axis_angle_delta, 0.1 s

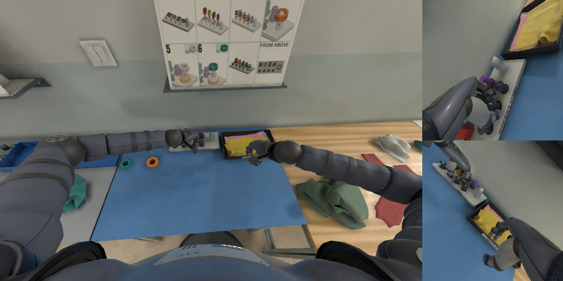R 453 -189 108, 0 0 -100, 96 28 0, 39, tips 15 20 125, 24 74 126, 6 74 126, -10 40 66, -21 39 59. L 590 100 34, 15 6 -99, -84 54 -9, 20, tips 15 -28 124, 24 -62 125, 6 -65 125, -10 -43 56, -22 -42 51. Base. Head 0 52. Camera 125 0 659, 62 0 -79, 0 -100 0

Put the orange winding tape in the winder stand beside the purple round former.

right gripper: 3.9; thumb: 0.0 0.0 0.0; little: 0.0 0.0 0.0
left position: 0.0 0.0 0.0; gripper: 3.6; thumb: 0.0 0.7 0.0; index: 0.0 -1.0 0.0; middle: 0.0 -0.8 0.0; ring: 0.0 0.1 0.5; little: 0.0 0.1 0.4
base: 0.0 0.0 0.0
head: 0.1 0.0
